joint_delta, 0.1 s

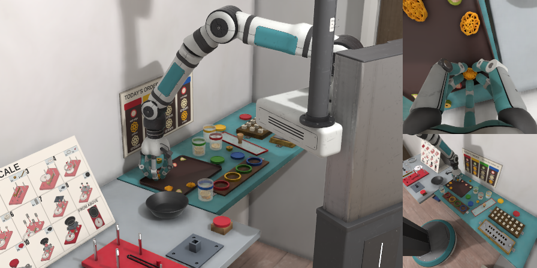R joints -32 73 72 0 35 -3, 582 327 26, 0 0 -100, 81 58 0, 27, tips 0 -21 146, 20 -7 146, 13 17 146, -13 17 146, -21 -7 146. Torso joints 835. Base. Camera -1065 1154 971, 78 -48 -40, -53 -85 -1

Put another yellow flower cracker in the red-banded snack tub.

R507451538500512488485t500501500i496502498m498497498r502497498l503501498
